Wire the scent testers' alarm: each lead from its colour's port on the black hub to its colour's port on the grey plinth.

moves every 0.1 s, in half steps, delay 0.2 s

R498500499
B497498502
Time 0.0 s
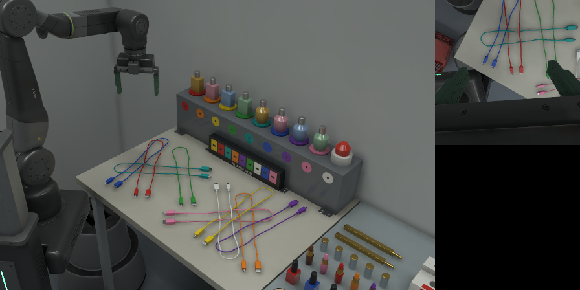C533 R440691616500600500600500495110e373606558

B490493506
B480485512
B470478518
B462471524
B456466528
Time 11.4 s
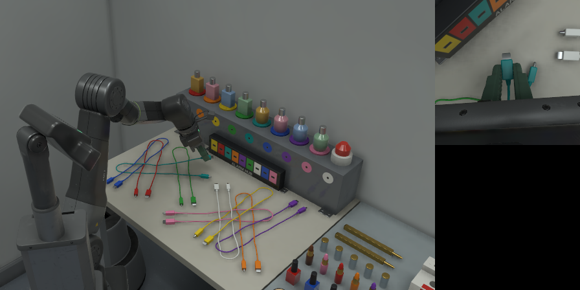C533 R498750611542590511525500403015e428652540

R528506504500440500500
R528510507500448500500
R525516509499466501500
R520516509499484501500
R510512507
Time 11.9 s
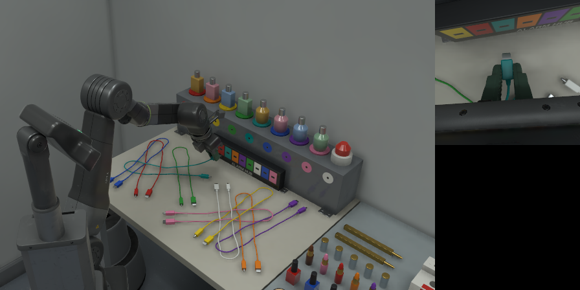C533 R505751613530590530570501429015e433651536

hold
R499498499
hold
R499498499501500499500
R505498506503500497500
R512498513504500496500
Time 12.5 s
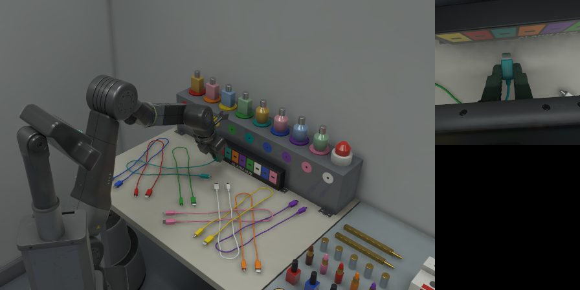C533 R507753614529591531573501431015e436653538

R516498518
R515498516
R512498513
R510498510
R510498510501500499500
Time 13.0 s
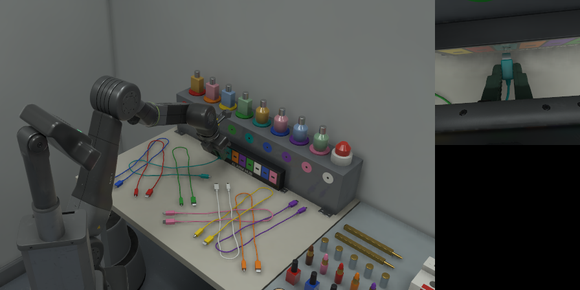C533 R511753618530590533573501431015e437655541

R510498510
R512498513
R515498516
R515498516
hold
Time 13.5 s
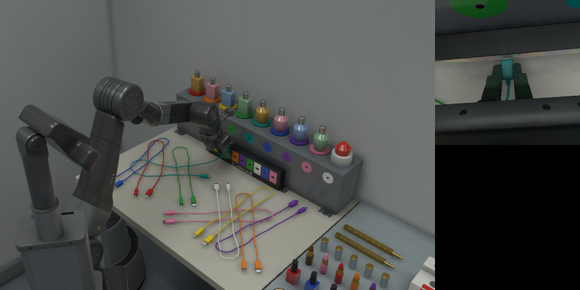C533 R513753620530590532573501431015e439656543

R504498504
R500500500
R499498499
R499498499
hold
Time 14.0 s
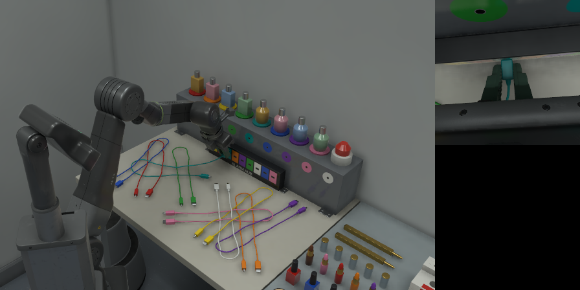C533 R513753621530589533573501431015e440657543

hold
R499498499500500500512
hold
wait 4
R496490496
R492474488
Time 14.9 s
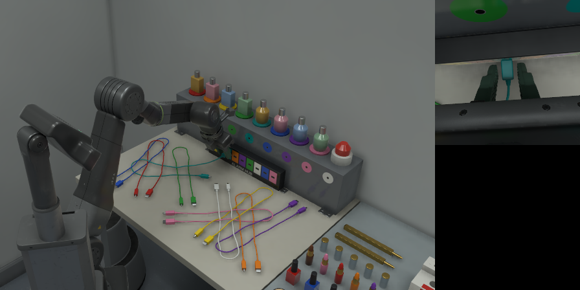C533 R514753621530589533573501431027e439656543

R490450471
R492424453
R504412434499500501500
R518418420496502504500
R535432415494504505500
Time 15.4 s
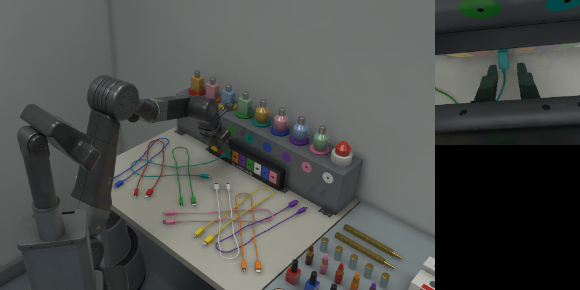C533 R512744615530589533573501431027e436652536

R547446412491504505500
R555458410490504507500
R561468410491504508500
R568476412491504508500
R572484413491504508500
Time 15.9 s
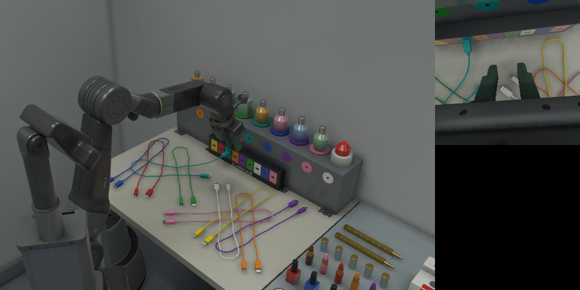C533 R522727593527592527571500430027e435647524

R575492413491506508500
R576496415491506508500
R576504418490506510500
R578512419490506510500
R567518432490506510500
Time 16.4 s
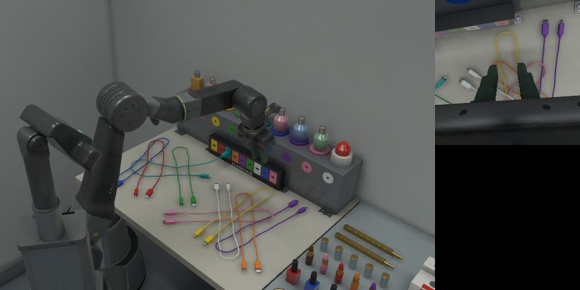C533 R542723570520596519568501427027e447650521

R544520453493504507500
R522516477496502504500
R507506490
hold
hold
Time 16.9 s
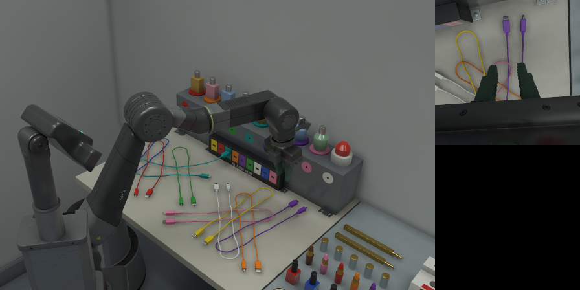C533 R557728555513598512565501424027e461657521

hold
hold
R497500503
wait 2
R497498500
hold
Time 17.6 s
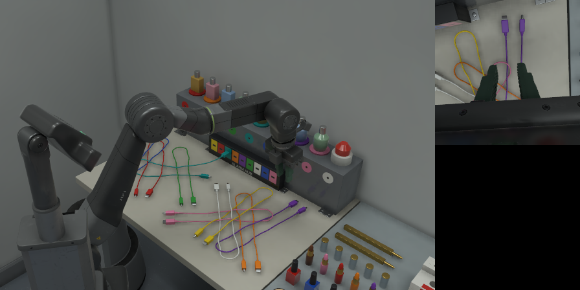C533 R557728555513598511565500424027e461657522

hold
R501512504506502492500
R507530510515502484500
R516558518519500477500
R525582526521500475500
R529596531515502481500
R530594529509502489500
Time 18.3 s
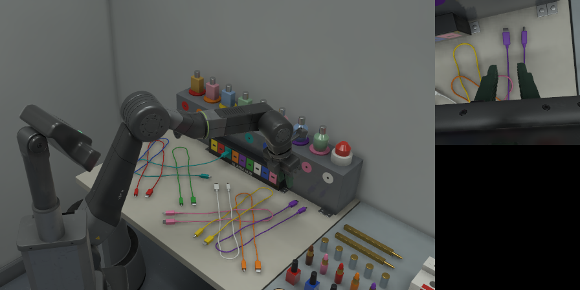C533 R559737558525594521564500424027e459656520

R525580523
R518562519
R512542513
R510532510
R505522506
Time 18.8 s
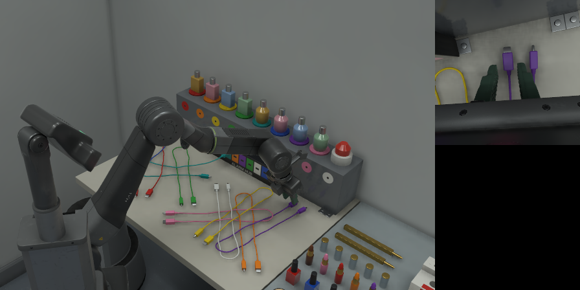C533 R566758565531591526564500423027e467662525

R504516504
hold
hold
hold
R499498499500500500473
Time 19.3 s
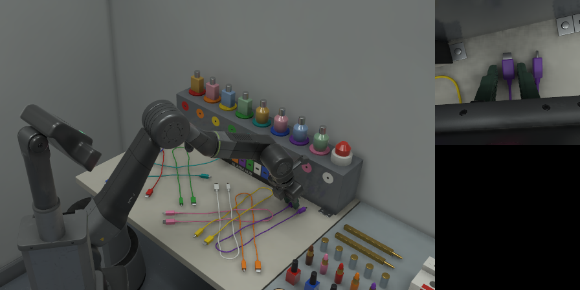C533 R568763566532591526564500423027e470666527

hold
hold
hold
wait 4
R492482500
R481462504
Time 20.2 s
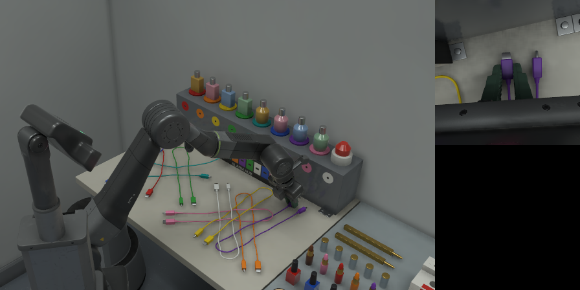C533 R568763566531591526564500423015e471666527

R453442517500498500500
R425438534500494500500
R408448551500492500500
R405464559500494500500
R403480566500494500500
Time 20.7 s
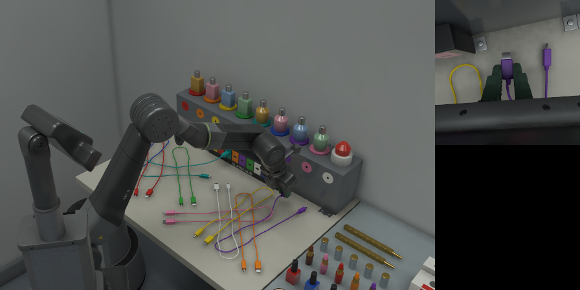C533 R559753570531591527565500424015e461659526

R402488567500492500500
R403498572500492500500
R407506573501492501500
R418514574501492501500
R433520566500494500500
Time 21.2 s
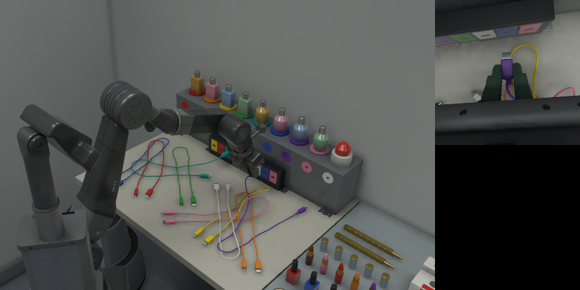C533 R534748587530591529570500428015e445652528

R459524550
R482520531
R497512514
hold
hold
